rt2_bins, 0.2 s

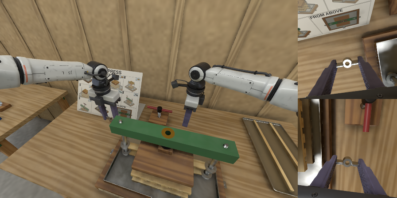R 568 -186 847, 1 0 -100, 92 -39 1, 53. L 572 191 849, 0 -1 -100, -36 -93 1, 53. Base. Head 0 38. Camera 157 0 1299, 79 0 -62, 0 -100 0

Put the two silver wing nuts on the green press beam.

0 112 126 160 128 128 122 169 117 121 162 128 127 116 169 128 128 128 128 128
